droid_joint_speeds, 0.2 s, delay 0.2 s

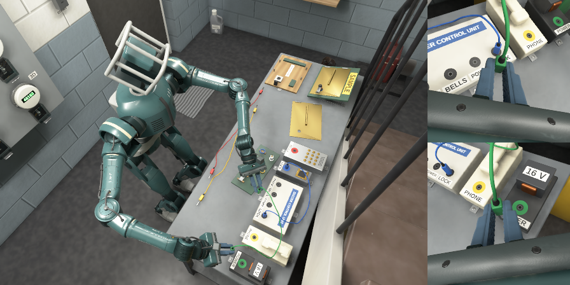R joints 86 61 -93 69 -53 44 -49, 639 -361 956, 59 50 -64, 65 -76 0, 13. L joints 85 14 -91 76 -119 40 34, 632 -75 954, 58 -51 -63, -66 -75 1, 13. Torso joints 362. Base. Camera 776 -629 2099, -31 49 -82, 88 48 -5

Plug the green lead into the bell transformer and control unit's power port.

[-0.24, -0.46, 0.19, -0.82, 0.24, 0.19, -0.49, 1.00, -0.15, -0.23, 0.04, -0.72, 0.43, -0.24, -0.71, 1.00, 0.000, 0.000, 0.000, 0.00]
